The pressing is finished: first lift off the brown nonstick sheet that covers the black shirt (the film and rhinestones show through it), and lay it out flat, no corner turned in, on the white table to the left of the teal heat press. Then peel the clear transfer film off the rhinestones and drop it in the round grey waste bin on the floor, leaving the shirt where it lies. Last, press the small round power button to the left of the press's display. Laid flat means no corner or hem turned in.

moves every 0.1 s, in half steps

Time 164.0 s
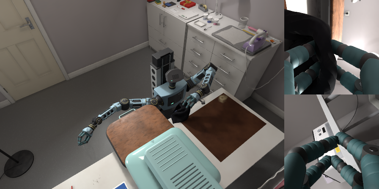C549 R354820417452506412545587481000t516504628i519512634m481504632r481495632e433831519 L561787472422520441485402488001t518500628i519484629m481482630r481500628e634786575

R564534479492474520500
R577536474491470524500
R585534472491468524500
R589530472492470520500
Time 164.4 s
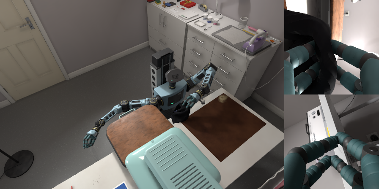C549 R364825413464498407539591483000t516504628i519512634m481504632r481495632e431844522 L561787472422520441484402488001t518500628i519484629m481482630r481500628e634786575

R591528474492470518500
R591524476492472516500
R593518478492472514500
R594514480494474514500
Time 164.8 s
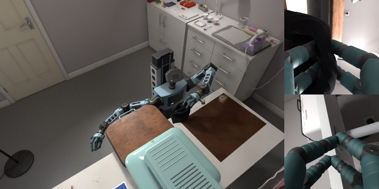C549 R381831408482489402531594484000t516504628i519512634m481504632r481495632e432855523 L561787472422520441484402488001t518500628i519484629m481482630r481500628e634786575

R596510480494476512500
R596508482494476512500
R594504482494476510500
R596502482496478510500
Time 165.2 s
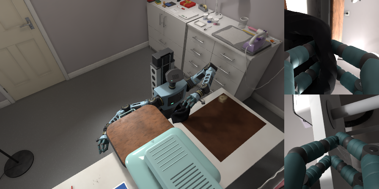C549 R397832405496485401527595485000t516504628i519512634m481504632r481495632e434862524 L561787472422520441484402488001t518500628i519484629m481482630r481500628e634786575

R596498484496480510500
R596496486496482508500
R594494486498482506500
R592494486498484504500
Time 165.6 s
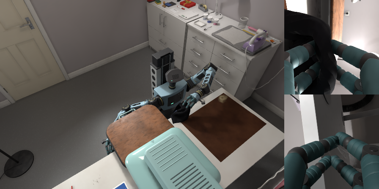C549 R414832402507483402524596485000t516504628i519512634m481504632r481495632e434864525 L561787472422520441485402488001t518500628i519484629m481482630r481500628e634786575

R584494488498486504500
R572494492
R546494495500494502500
hold
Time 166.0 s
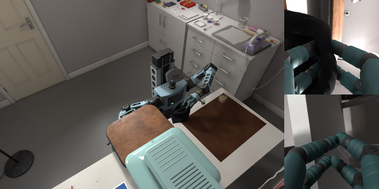C549 R425831400513483402523596486000t516504628i519512634m481504632r481495632e434862525 L561787472422520441485402488001t518500628i519484629m481482630r481500628e634786575

hold
R502498502
hold
hold
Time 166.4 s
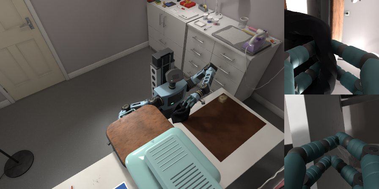C549 R427831400514483402523596486000t516504628i519512634m481504632r481495632e434862525 L561787472422520441485402488001t518500628i519484629m481482630r481500628e634786575

hold
hold
R500496500
hold
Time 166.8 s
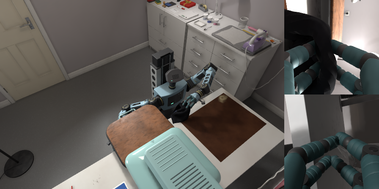C549 R427831400514483402523596487000t516504628i519512634m481504632r481495632e434862525 L561787472422520441485402488001t518500628i519484629m481482630r481500628e634786575

hold
hold
hold
hold
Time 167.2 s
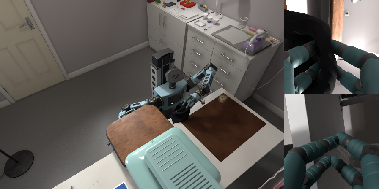C549 R427831400514483402523596487000t516504628i519512634m481504632r481495632e434862525 L561787472422520441485402488001t518500628i519484629m481482630r481500628e634786575

hold
hold
hold
R518512492
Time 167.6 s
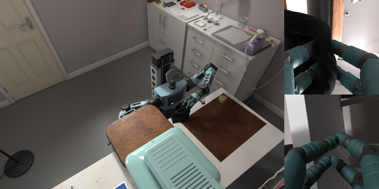C549 R427831399514483402523596487000t516504628i519512634m481504632r481495632e434862525 L561787472422520441485402488001t518500628i519484629m481482630r481500628e634786575

R534526481498498500500
R551530471
R559524465
R563514463
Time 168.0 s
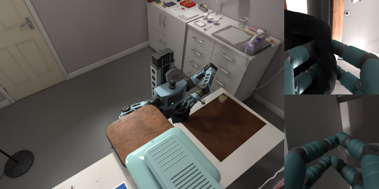C549 R435836394514482403523596486000t516504628i519512634m481504632r481495632e434864523 L561787472422520441485402488001t518500628i519484629m481482630r481500628e634786575

R565506461
R565506461502498500500
R563512461
R559524465504496502500
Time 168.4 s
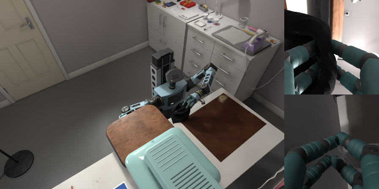C549 R446838388515483403523596487000t516504628i519512634m481504632r481495632e434859517 L561787472422520441485402488001t518500628i519484629m481482630r481500628e634786575

R553536469508494502500
R539550477510494502500
R526560487512496502500
R510568496512498502500
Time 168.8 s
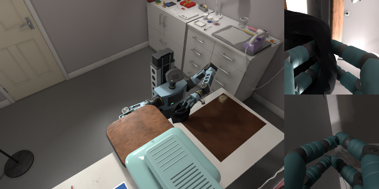C549 R453847384518489402522597493000t516504628i519512634m481504632r481495632e434859513 L561787472422520441485402488001t518500628i519484629m481482630r481500628e634786575

R500570504512500502500
R490570510512500502500
R488562512510500502500
R490542510
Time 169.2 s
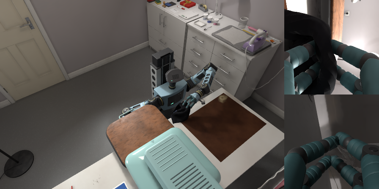C549 R451859385518495402521598499000t516504628i519512634m481504632r481495632e435863515 L561787472422520441484402488001t518500628i519484629m481482630r481500628e634786575

R496522506504500500500
hold
hold
hold
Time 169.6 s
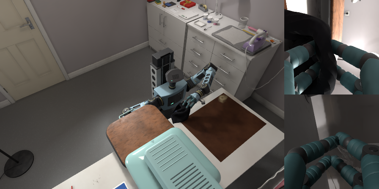C549 R451861385518496402521598500000t516504628i519512634m481504632r481495632e435864516 L561787472422520441485402488001t518500628i519484629m481482630r481500628e634786575

hold
hold
hold
R512482492492500500500
R522470481486500498500
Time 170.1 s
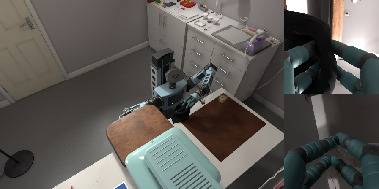C549 R451860385518496402521598500000t516504628i519512634m481504632r481495632e435864515 L561787472422520441485402488001t518500628i519484629m481482630r481500628e634786575

R533464469484500498500
R537466465484500498500
R539474461486500498500
R541486459488500498500
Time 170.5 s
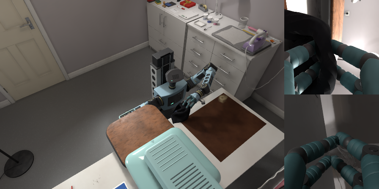C549 R457855379518486403523597491000t516504628i519512634m481504632r481495632e439869508 L561787472422520441484402488001t518500628i519484629m481482630r481500628e634786575

R533508465
R523530477498500500500
R510546490504500500500
R500554502506500502500
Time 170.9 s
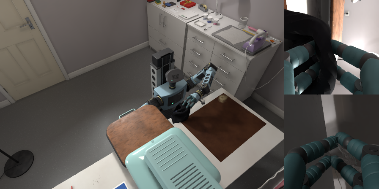C549 R461858374518484403523597488000t516504628i519512634m481504632r481495632e444875503 L561787472422520441484402488001t518500628i519484629m481482630r481500628e634786575

R492558512508500502500
R486556520510500502500
R481554524512500502500
R479550528514500502500
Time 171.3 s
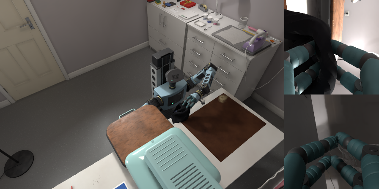C549 R459868376518490402522597494000t516504628i519512634m481504632r481495632e445879506 L561787472422520441485402488001t518500628i519484629m481482630r481500628e634786575

R477546527516500502500
R477540527518500502500
R482526520514500502500
hold
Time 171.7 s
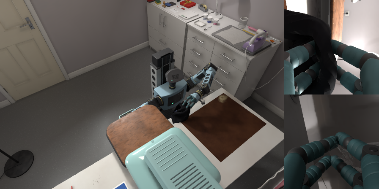C549 R456876380518499402521598503000t516504628i519512634m481504632r481495632e441875511 L561787472422520441485402488001t518500628i519484629m481482630r481500628e634786575

R498504504
R500500502
hold
hold
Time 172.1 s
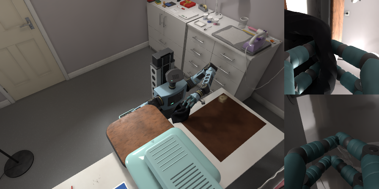C549 R455877381518500402521598504000t516504628i519512634m481504632r481495632e440874511 L561787472422520441485402488001t518500628i519484629m481482630r481500628e634786575

hold
hold
hold
hold
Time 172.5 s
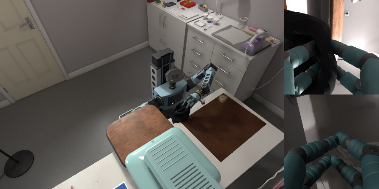C549 R455877381518500402521598504000t516504628i519512634m481504632r481495632e440874511 L561787472422520441485402488001t518500628i519484629m481482630r481500628e634786575

hold
hold
hold
hold
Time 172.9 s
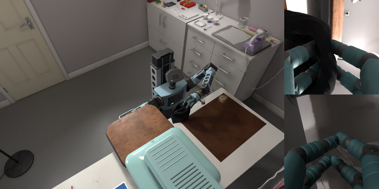C549 R455877381518500402521598504000t516504628i519512634m481504632r481495632e440874511 L561787472422520441485402488001t518500628i519484629m481482630r481500628e634786575

hold
R490514514506500504500
R475532525512502506500
R465548537520502510500
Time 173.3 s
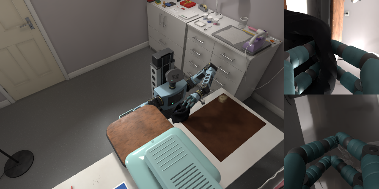C549 R454879382518503402519598507000t516504628i519512634m481504632r481495632e439873513 L561787472422520441485402488001t518500628i519484629m481482630r481500628e634786575

R459558541524504511500
R457562543526504513500
R457566541526504513500
R459568541528502513500
